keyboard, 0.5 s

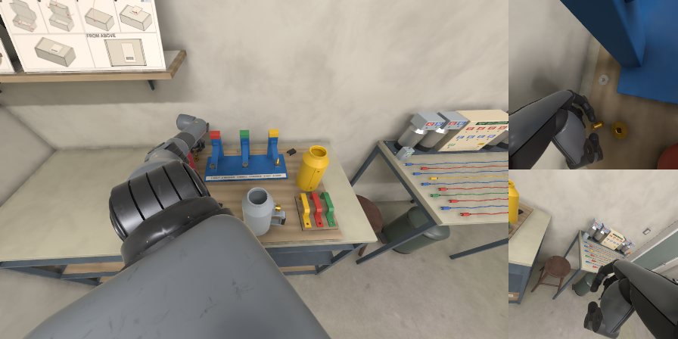R 637 378 -32, 0 100 0, 48 0 88, 7, tips 17 30 107, 25 63 109, 6 44 75, -13 40 66. L -335 676 697, -45 87 -21, -42 -41 -81, 9, tips 17 -28 107, 26 -64 109, 6 -44 75, -13 -40 67. Base. Head 53 50. Camera 713, 0 76 64, 100 0 0

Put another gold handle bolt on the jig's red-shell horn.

R> x1 L> f4 x3 thumb 0 -4 0 index 0 3 0
